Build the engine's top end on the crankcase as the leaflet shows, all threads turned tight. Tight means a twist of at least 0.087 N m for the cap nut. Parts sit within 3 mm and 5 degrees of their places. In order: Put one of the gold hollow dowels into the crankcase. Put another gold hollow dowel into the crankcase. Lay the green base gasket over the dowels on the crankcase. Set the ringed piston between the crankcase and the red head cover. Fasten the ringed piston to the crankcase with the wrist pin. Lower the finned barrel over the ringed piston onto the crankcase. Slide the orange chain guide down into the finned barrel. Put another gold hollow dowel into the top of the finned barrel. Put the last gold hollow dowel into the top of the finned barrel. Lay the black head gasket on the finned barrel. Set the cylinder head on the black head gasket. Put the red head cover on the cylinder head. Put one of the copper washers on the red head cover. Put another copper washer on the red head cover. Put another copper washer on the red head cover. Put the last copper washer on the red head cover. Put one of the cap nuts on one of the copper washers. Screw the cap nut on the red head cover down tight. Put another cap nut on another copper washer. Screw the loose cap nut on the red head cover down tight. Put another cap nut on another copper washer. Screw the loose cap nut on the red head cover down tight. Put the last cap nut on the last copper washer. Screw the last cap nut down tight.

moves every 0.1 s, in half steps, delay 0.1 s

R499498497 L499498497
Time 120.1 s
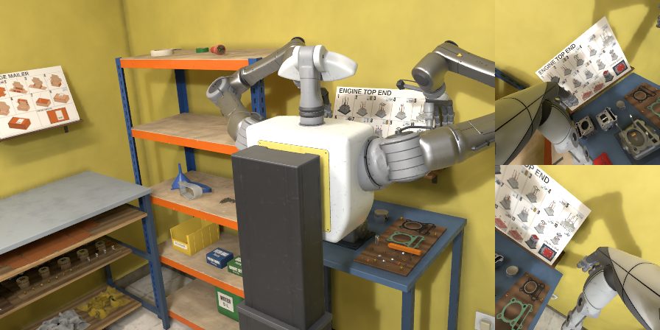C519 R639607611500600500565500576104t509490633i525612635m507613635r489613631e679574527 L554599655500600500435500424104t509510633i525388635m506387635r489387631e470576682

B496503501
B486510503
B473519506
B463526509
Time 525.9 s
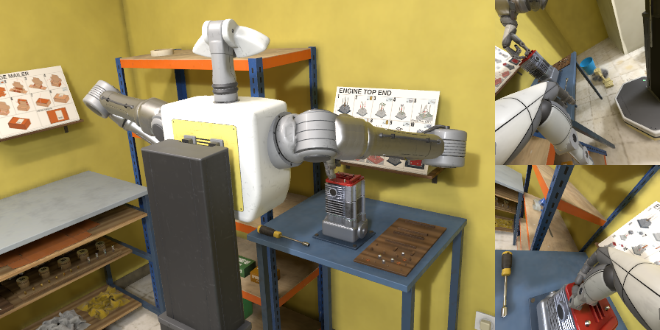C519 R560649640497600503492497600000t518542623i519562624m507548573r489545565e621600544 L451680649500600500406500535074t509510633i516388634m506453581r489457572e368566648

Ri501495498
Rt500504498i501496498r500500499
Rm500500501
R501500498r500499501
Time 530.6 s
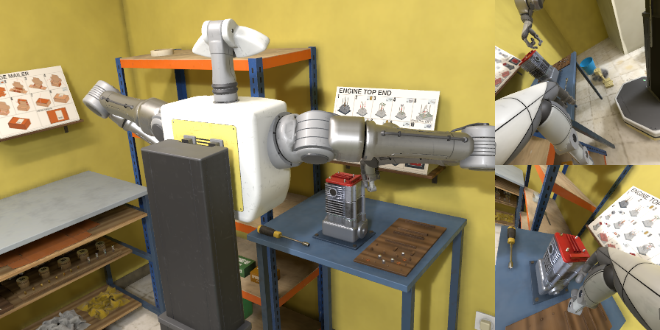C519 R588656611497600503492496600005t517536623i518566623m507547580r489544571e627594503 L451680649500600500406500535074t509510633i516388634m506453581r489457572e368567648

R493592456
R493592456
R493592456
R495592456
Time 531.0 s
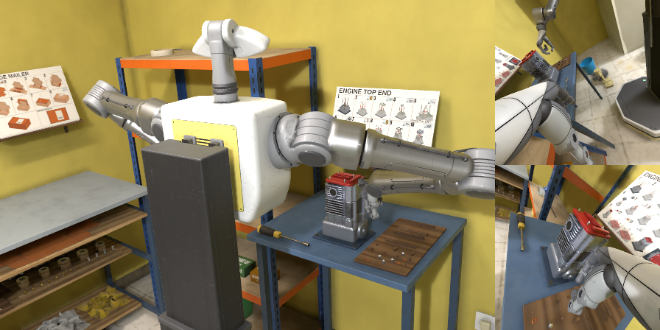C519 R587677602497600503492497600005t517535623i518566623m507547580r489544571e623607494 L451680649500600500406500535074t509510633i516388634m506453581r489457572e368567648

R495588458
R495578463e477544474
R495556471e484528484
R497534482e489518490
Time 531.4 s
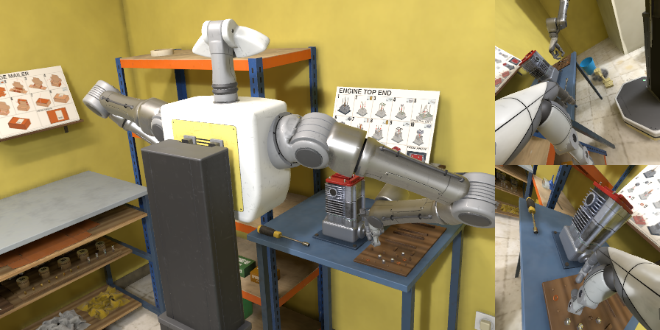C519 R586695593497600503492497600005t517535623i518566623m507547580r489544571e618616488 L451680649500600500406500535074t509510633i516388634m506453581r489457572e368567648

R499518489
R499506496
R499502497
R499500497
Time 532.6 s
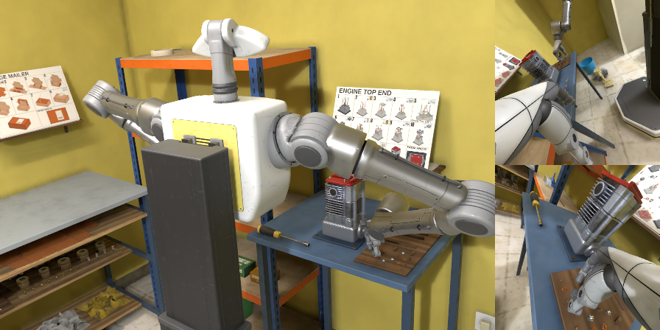C519 R585700592497600503492497600005t517535623i518566623m507547580r489544571e616619487 L451680649500600500406500535074t509510633i516388634m506453581r489457572e368567648

R485526495
R490518497
R495516496
R497514497
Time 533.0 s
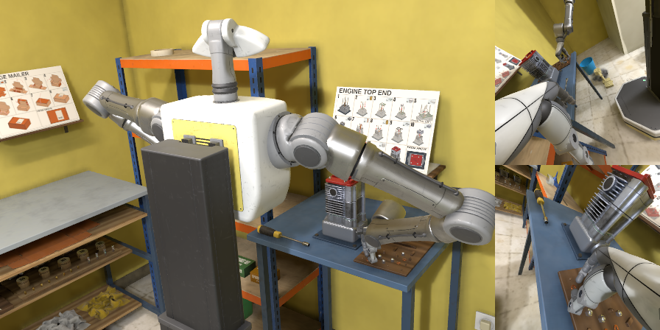C519 R582705591497600503491497600005t517535623i518566623m507547580r489544571e614623487 L451680649500600500406500535074t509510633i516388634m506453581r489457572e368567648

hold
R499504497
Rt500502500i500499500
Rt501505500i501496500
hold
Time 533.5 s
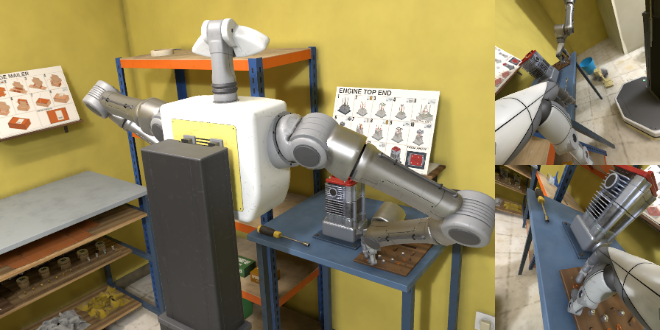C519 R582706591497600503491497600004t517536622i519565623m507547580r489544571e614624487 L451680649500600500406500535074t509510633i516388634m506453581r489457572e368567648

hold
Rt501504500i500496500
Rt501504500
Rt501504500i500496500
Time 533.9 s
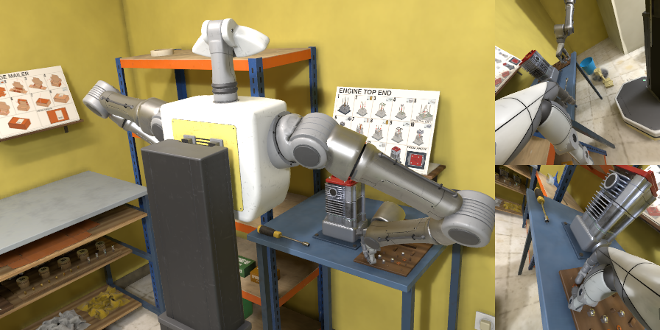C519 R582706592497600503491496600000t518542622i519563623m507547580r489544571e614624487 L451680649500600500406500535074t509510633i516388634m506453581r489457572e368567648

Rt501504500i501496500
Rt500501500i500499500
Rt500504498i500496498m500500498r500500498
Rt500504498i500495498m500500496r500500497
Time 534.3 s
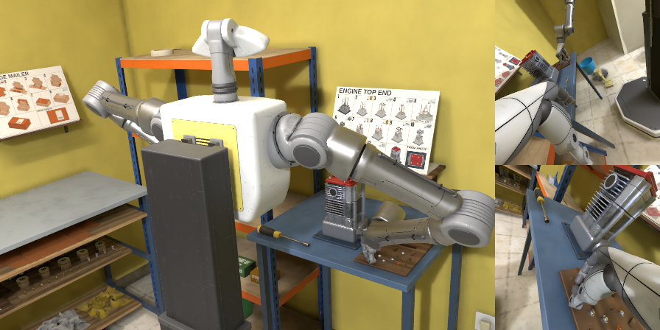C519 R582706592497600504491496600000t518543622i519563624m507547579r489544571e614624487 L451680649500600500406500535074t509510633i516388634m506453581r489457572e368567648

Rt500505498i501494498
Rt500505498m500500497r500500497
Rt500505498m500500497r500500497
Rt500505498m500500497
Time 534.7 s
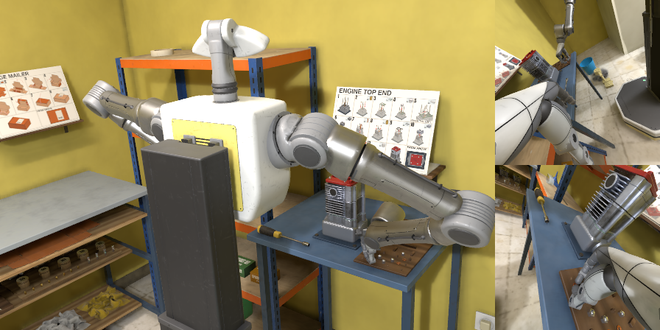C519 R582706592497600504491496600000t518543622i519563623m507547575r489544567e614624487 L451680649500600500406500535074t509510633i516388634m506453581r489457572e368567648

R499502496t500505498m500500497r500501497
R499492496
R499480496t500505498m500501497r500501497
R501468504500498500500t500504499i501495498r500501498
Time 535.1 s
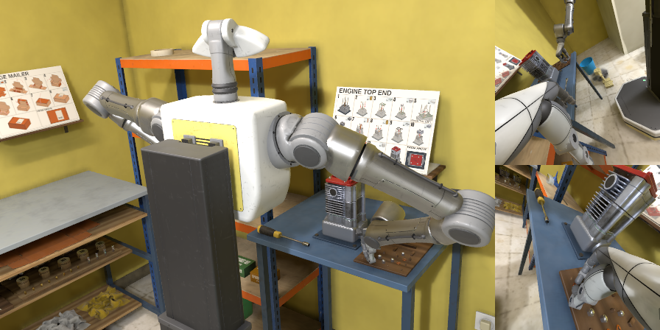C519 R582704591497600503491496600000t518543622i519563624m507547571r489545563e614623487 L451680649500600500406500535074t509510633i516388634m506453581r489457572e368567648

R502460513500496500500t500503499i501496498m500501500r500501500
R505440525500496500500m500500502r500500501
R509422537500494500500r500500502
R509410545500492500500m500500502
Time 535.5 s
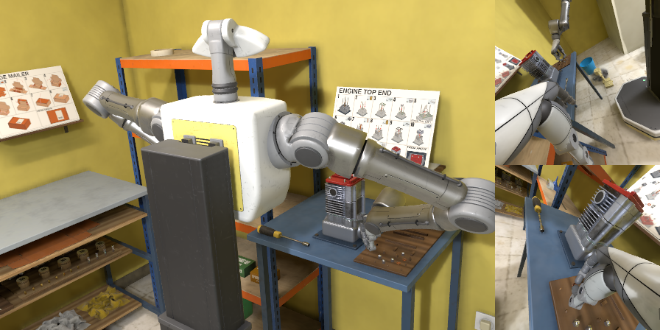C519 R584692597497600503488496599000t518543623i519563624m507548572r489545564e620615492 L451680649500600500406500535074t509510633i516388634m506453581r489457572e368567648

R508404547500492500500
R510402547500494500500e531424552
R510402547500492500500
R510402547500492500500
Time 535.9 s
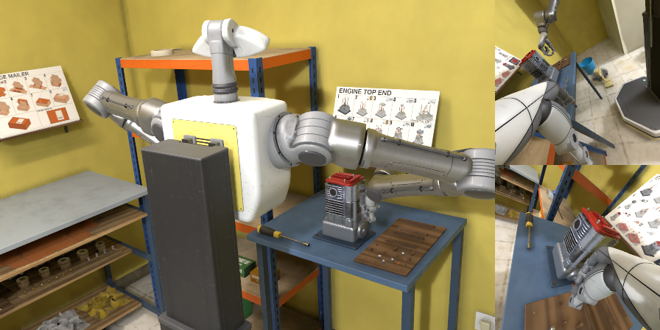C519 R586671608497600503482496598000t518543623i519562624m507548573r489545564e626599503 L451680649500600500406500535074t509510633i516388634m506453581r489457572e368567648

R507404549499492502500
R502412553499492502500
R496424558500492500500
R483440564500494500500
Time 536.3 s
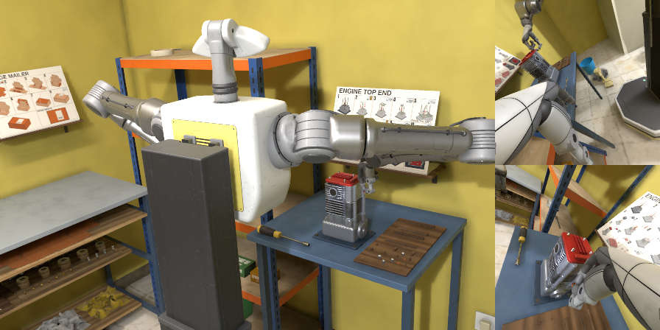C519 R586652620496600503476496597000t518543623i519562624m507548573r489545564e629585514 L451680649500600500406499535074t509510633i516388634m506453581r489457572e368567648

R475456570500494500500
R464472579500492500500
R454484584501492498500e484498602
R449492584503492499500
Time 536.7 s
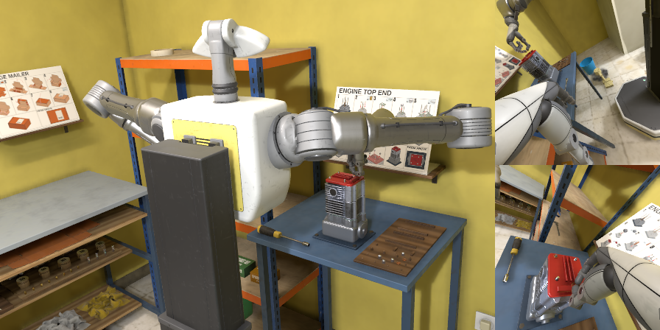C519 R579645637497600502470497595000t518543623i519562624m507548573r489545564e627583533 L451680649500600500406499535074t509510633i516388634m506453581r489457572e368567648

R451496579502494501500
R465498556502496501500t500504499
R479498533t500505498i500496498m500500499
R491498514r500500499
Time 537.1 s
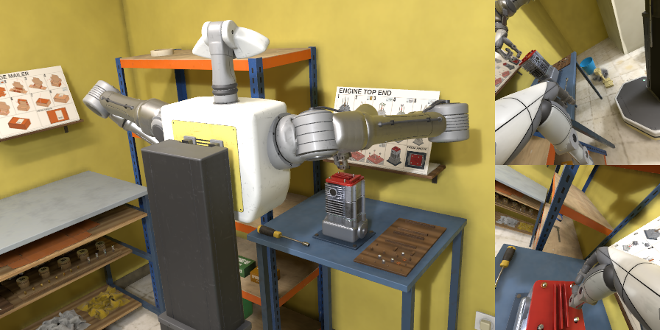C519 R571645651496600502467497594000t518543623i519562624m507548573r489545564e623584547 L450680649500600500406500535074t509510633i516388634m506453581r489457572e368566648

R497498503t500504498i500497499
hold
R499500497m500500501r500500501
hold
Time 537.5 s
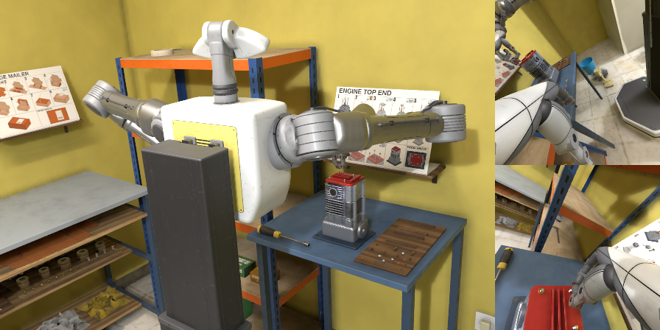C519 R570645652496600502467496594000t518543622i519563624m507548572r489545564e622585549 L451680649500600500406500535074t509510633i516388634m506453581r489457572e368566648

hold
R501498496500498500500
R501498496
hold
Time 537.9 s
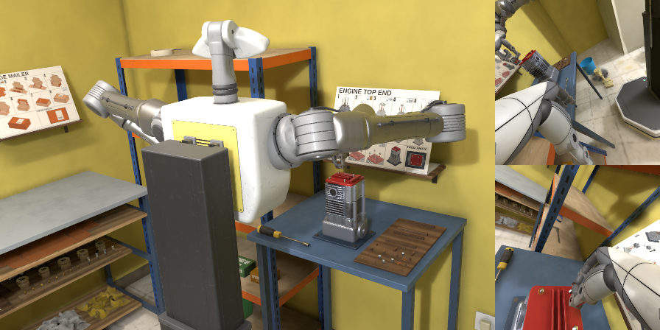C519 R570645652496600502466497594000t518543622i519563624m507548573r489545565e622584549 L450680649500600500406500535074t509510633i516388634m506453581r489457572e368566648

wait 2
R501508498
R503518499
R501516496t500502499i501496498r500499501
R501510496
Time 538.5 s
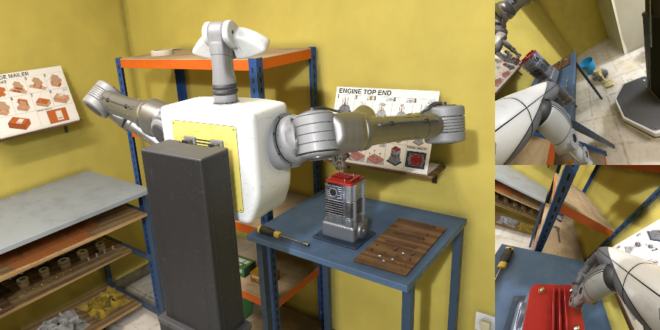C519 R570648652496600502466497594000t518543622i519563624m507548573r489545565e622586549 L450680649500600500406500535074t509510633i516388634m506453581r489457572e368566648

hold
R501500498
hold
hold
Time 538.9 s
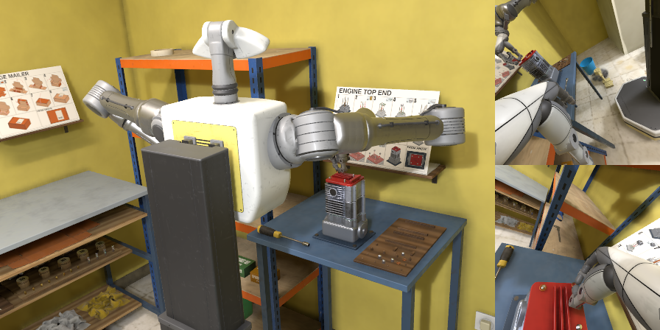C519 R570649653496600502466497594000t518543622i519562624m507548573r489544566e622587549 L450680649500600500406500535074t509510633i516388634m506453581r489457572e368566648

R499500497
hold
R499500496
R500498494t500501500
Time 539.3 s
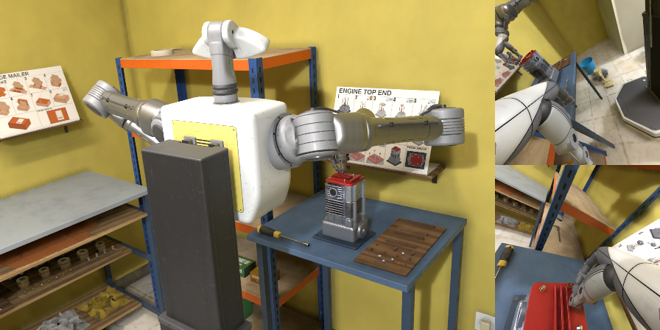C519 R570649653496600502466497594000t519544621i520560622m507548573r489544566e622587550 L450680649500600500406500535074t509510633i516388634m506453581r489457572e368566648

R502498494t500502500
Ri500499500r500500499
Rt500500501i500500501m500499507r500499506
Rt499495501i499501501
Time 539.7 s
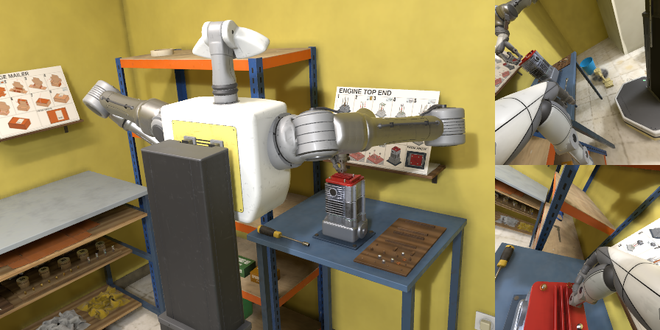C519 R570649652496600502466497594000t519546622i520560623m507548573r489544565e622587549 L450680649500600500406500535074t509510633i516388634m506453581r489457572e368566648

R501490498t498491501i499504501
R499480496500498500500t498488500i499506500
R499480496500492500500t499493500
R499490497500486500500
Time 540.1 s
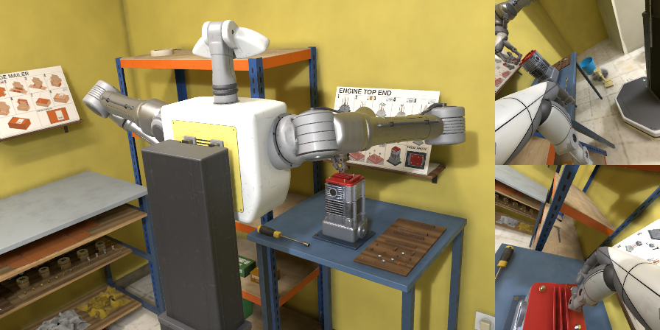C519 R570647652496600502466497594001t518538622i519563624m507547580r489543571e622586549 L450680649500600500406500535074t509510633i516388634m506453581r489457572e368566648

R501496498502482501500
R501496498502482501500t500501500
R501496498500482500500
R499498497499482502500
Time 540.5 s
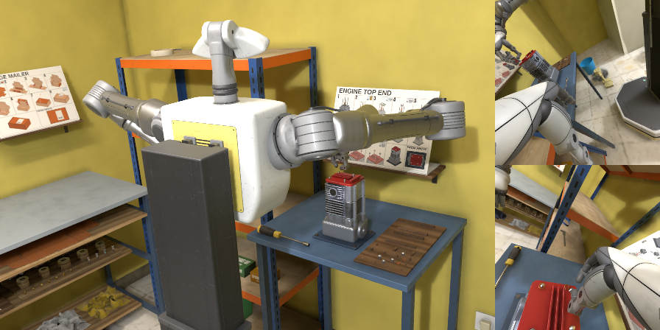C519 R570646652496600502453496588005t517535622i518566623m507547580r489543571e622582550 L451680649500600500406500535074t509510633i516388634m506453581r489457572e368566648

R499496497501482503500
R499496497502482501500
R501496498500482500500
R499496497500482500500
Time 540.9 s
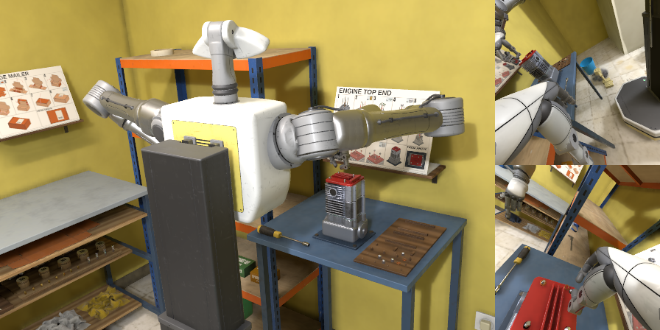C519 R570645653495600502441495581005t517535622i518566623m507547580r489543571e621580552 L450680649500600500406500535074t509510633i516388634m506453581r489457572e368566648

R499498497500482500500
R501498498500482500500
R501496498500482500500
R499498497500482500500
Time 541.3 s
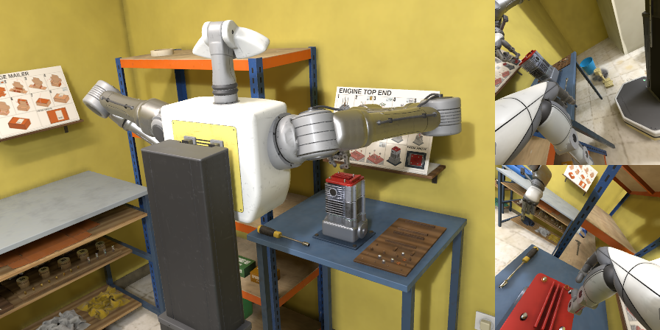C519 R570645653495600502430495572005t517535622i518566623m507547580r489543571e620581554 L450680649500600500406500535074t509510633i516388634m506453581r489457572e368566648

R499498497500482500500
R499498497501482503500
R501496498501484503500
R501496498500486500500
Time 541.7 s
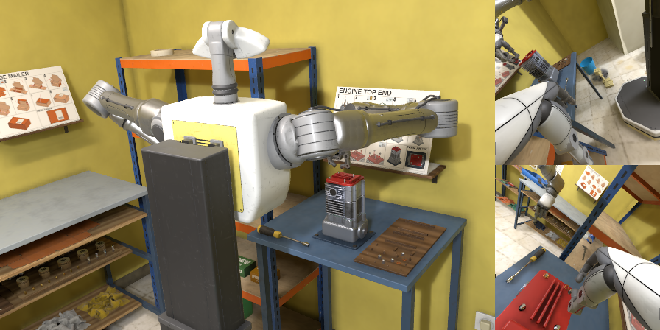C519 R570645653493600502421494561005t517535622i518566623m507547580r489543571e619583556 L450680649500600500406500535074t509510633i516388634m506453581r489457572e368566648

Re493498515
R499498496500496500500
R501498496
hold
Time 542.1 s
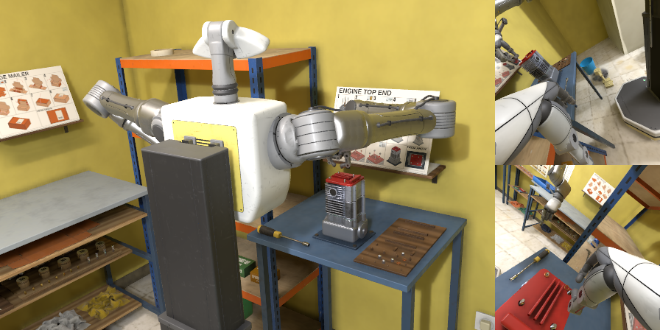C519 R569645653493600501418494556005t517535622i518566623m507547580r489543571e619583557 L450680649500600500406500535074t509510633i516388634m506453581r489457572e368566648

hold
hold
hold
R495508490
R490518484
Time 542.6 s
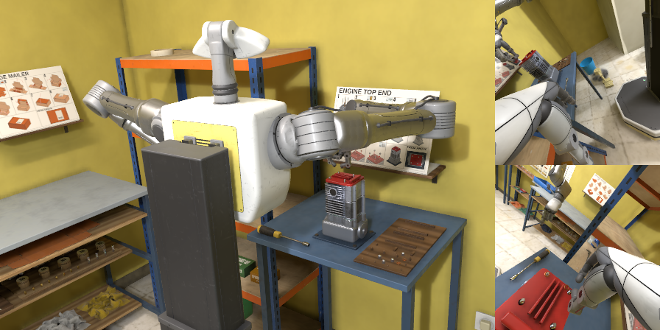C519 R569646653493600501418494557005t517535622i518566623m507547580r489543571e619583557 L450680649500600500406500535074t509510633i516388634m506453581r489457572e368566648

R492518485
R497514491
R497510495
R499508497
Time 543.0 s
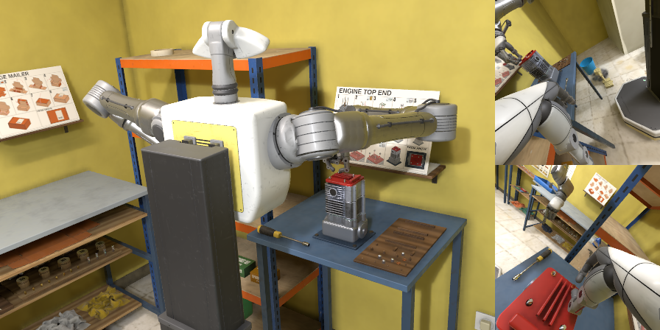C519 R568649651493600501418494557005t517535622i518566623m507547580r489543571e619585556 L451680649500600500406500535074t509510633i516388634m506453581r489457572e368566648

R501506496
R501502496
hold
hold
hold
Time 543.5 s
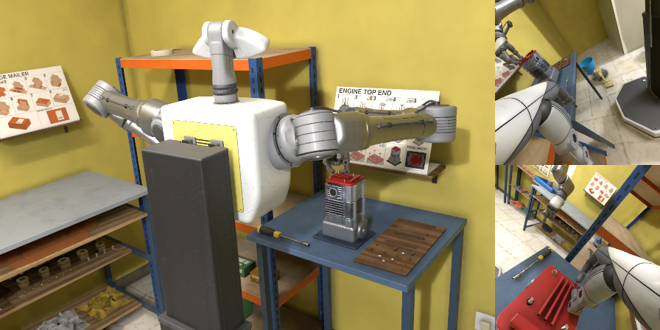C519 R568650651493600501418494557005t517535622i518566623m507547580r489543571e619586556 L450680649500600500406500535074t509510633i516388634m506453581r489457572e368566648

hold
R499500497
hold
R501500496
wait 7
R501498496t500499500
hold
R502498494
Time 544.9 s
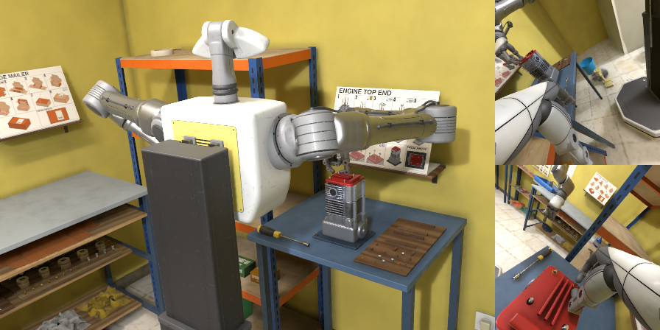C519 R568650651493600501418494557005t517536622i518566623m507547580r489543571e619586556 L450680649500600500406500535074t509510633i516388634m506453581r489457572e368566648

R502498492
R504498493
R504498495
R504498495
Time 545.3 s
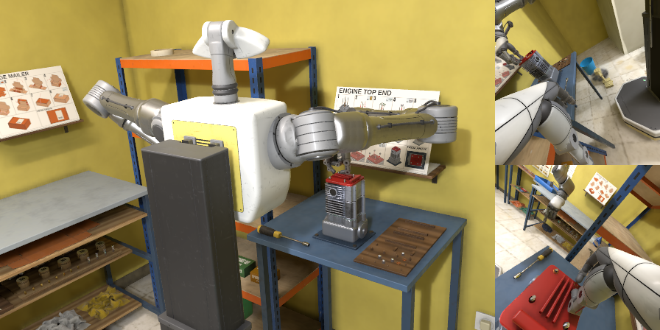C519 R569650651493600501418494557005t517535622i518566623m507547580r489543571e619586555 L450680649500600500406500535074t509510633i516388634m506453581r489457572e368566648

hold
hold
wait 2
R502498494
R504498493
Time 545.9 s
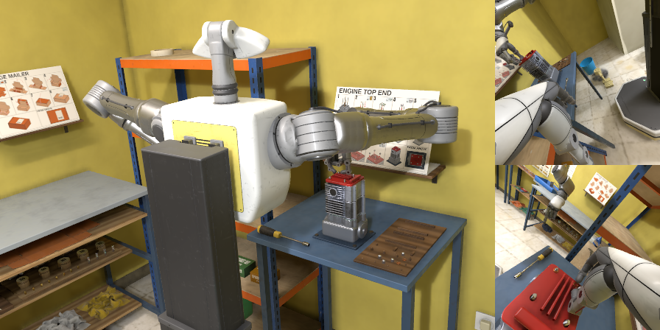C519 R569650650493600501418494557005t517535622i518566623m507547580r489543571e620586555 L450680649500600500406500535074t509510633i516388634m506453581r489457572e368566648

R504498493
hold
R501500496499500497500
hold
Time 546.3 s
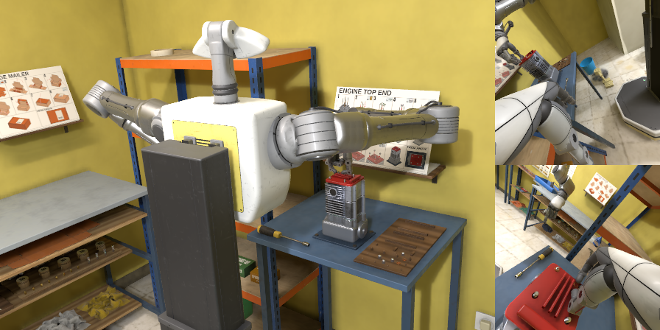C519 R570650650494600501418494557005t517535622i518566623m507547580r489543571e620586554 L451680649500600500406500535074t509510633i516388634m506453581r489457572e368566648

R499500496499500497500
R499502496
hold
Rt500501501i500499501
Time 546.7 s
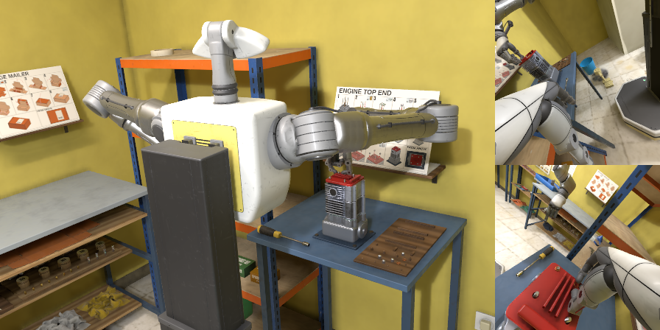C519 R570651650495600500418496557005t517535622i518566623m507547580r489543571e620586555 L450680649500600500406500535074t509510633i516388634m506453581r489457572e368566648

Rt500504501i500496501
hold
Rt501505500i500501500
Rt501506500
Rt501506500
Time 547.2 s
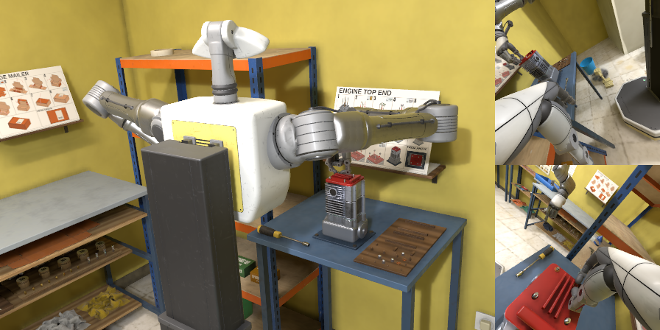C519 R570650650495600500418496557000t518540622i519565624m507547580r489543571e620586555 L450680649500600500406500535074t509510633i516388634m506453581r489457572e368566648

Rt501505500
Rt500501499i500498499
Rt500502498i501495498m500500497r500500497
Rt500502498
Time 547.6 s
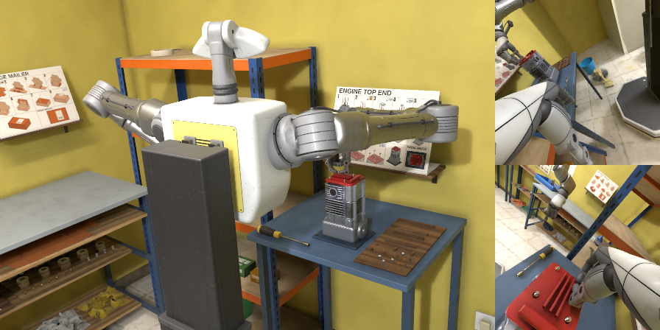C519 R570651650495600500418496557000t519545622i518566623m507547580r489543571e620586555 L451680649500600500406500535074t509510633i516388634m506453581r489457572e368566648

Rt500503499i501495499m500500496r500500497
Rt500503499m500500497r500500497
Rt500503499m500500497r500500497
Rt500503499m500500497r500500497
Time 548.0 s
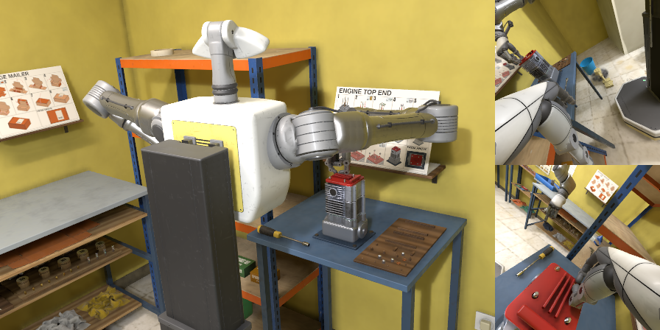C519 R570651650495600500418496557000t519544622i519565623m507547575r489543567e620586555 L450680649500600500406500535074t509510633i516388634m506453581r489457572e368566648

Rt500503499m500500497r500501497
Rm500500497r500501497
R502494494m500501497
R502486494r500501498
